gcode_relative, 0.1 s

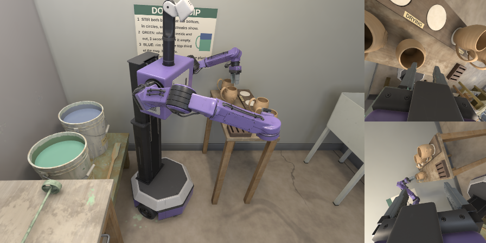R 586 -59 1091, -13 88 -45, 6 -45 -89, 94. L 318 561 964, 24 -21 -95, 71 -63 32, 44. Base. Camera 573 -911 1629, -34 73 -60, 89 45 5

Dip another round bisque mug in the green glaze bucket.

T2 G91 G1 X2.1 Y-1.3 Z-10.0
